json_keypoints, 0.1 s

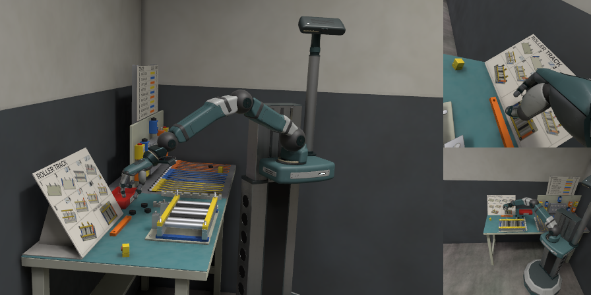R 190 -766 135, 5 -20 -98, 11 -97 21, 15, tips 15 26 125, 16 68 125, 6 43 74. Base. Camera 1753 -1153 628, -89 42 -19, 42 91 4
{"arm": {"points": [183.9, -741.5, 252.8, 188.3, -748.8, 131.9, 192.3, -782.8, 139.1], "thumb": [15.0, 25.6, 124.6], "index": [15.5, 68.0, 125.3], "middle": [6.2, 43.1, 74.2]}, "base": [0.0, 0.0, 0.000]}

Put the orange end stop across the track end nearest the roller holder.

{"arm": {"points": [163.7, -745.7, 251.7, 180.9, -753.2, 131.8, 179.9, -787.4, 139.0], "thumb": [15.1, 25.5, 124.6], "index": [15.4, 68.2, 125.3], "middle": [6.1, 43.1, 74.2]}}
